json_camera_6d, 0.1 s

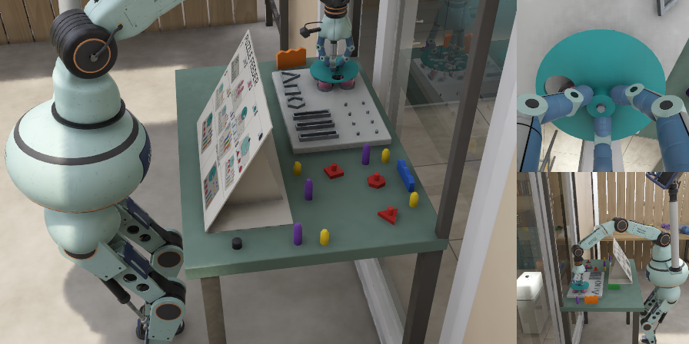R 210 -302 1792, 4 77 63, 16 -63 76, 21, tips 0 -19 146, 15 8 147, -17 9 146. Base. Camera 978, -3 -78 -63
{"arm": {"position": [0.210, -0.302, 1.792], "rotation": [-0.986, -0.071, 0.150, 0.161, -0.630, 0.760], "gripper": 0.021, "thumb": [0.000, -0.019, 0.146], "index": [0.015, 0.008, 0.147], "middle": [-0.017, 0.009, 0.146]}, "base": [0.000, 0.000, 0.000]}

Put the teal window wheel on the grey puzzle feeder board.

{"arm": {"position": [0.210, -0.298, 1.795], "rotation": [-0.986, -0.071, 0.151, 0.162, -0.631, 0.759], "gripper": 0.006, "thumb": [0.000, -0.008, 0.141], "index": [0.000, -0.001, 0.138], "middle": [-0.002, 0.001, 0.138]}, "base": [0.000, 0.000, 0.000]}
